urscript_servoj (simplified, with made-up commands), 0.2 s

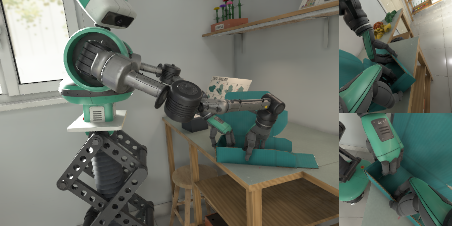R joints 62 24 -59 50 81 -87 -55, 515 -177 29, -36 -26 -90, 14 94 -33, 0, tips 19 39 124, 20 53 126, 5 52 123, -12 45 119, -27 48 109. L joints 74 19 -100 95 41 -54 56, 443 -84 34, -5 4 -100, -81 59 7, 20, tips 17 -30 123, 21 -66 125, 4 -64 124, -12 -63 122, -28 -65 109. Torso joints 288. Base. Camera 180 -1002 422, 7 97 -23, 99 -9 -9
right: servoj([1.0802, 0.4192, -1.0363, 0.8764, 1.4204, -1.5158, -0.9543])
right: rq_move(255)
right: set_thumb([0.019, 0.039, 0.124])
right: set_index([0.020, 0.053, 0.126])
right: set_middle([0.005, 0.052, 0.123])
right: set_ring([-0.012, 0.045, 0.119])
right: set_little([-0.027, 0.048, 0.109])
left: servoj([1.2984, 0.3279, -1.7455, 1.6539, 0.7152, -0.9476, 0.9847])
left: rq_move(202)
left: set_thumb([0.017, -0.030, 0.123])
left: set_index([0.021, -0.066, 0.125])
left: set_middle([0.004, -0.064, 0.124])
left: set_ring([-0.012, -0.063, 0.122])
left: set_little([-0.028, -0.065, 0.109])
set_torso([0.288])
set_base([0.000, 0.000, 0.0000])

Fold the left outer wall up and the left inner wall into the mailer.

right: servoj([1.0861, 0.3867, -1.0576, 0.8293, 1.4039, -1.5191, -0.9640])
right: set_thumb([0.021, 0.078, 0.102])
right: set_index([0.019, 0.030, 0.114])
right: set_middle([0.005, 0.043, 0.119])
left: servoj([1.2905, 0.3399, -1.7465, 1.6656, 0.6738, -0.9351, 1.0036])
left: rq_move(247)
left: set_thumb([0.018, -0.049, 0.117])
left: set_index([0.021, -0.057, 0.123])
left: set_middle([0.004, -0.061, 0.124])
left: set_ring([-0.012, -0.062, 0.122])
left: set_little([-0.028, -0.064, 0.109])
set_base([0.000, 0.000, 0.0003])
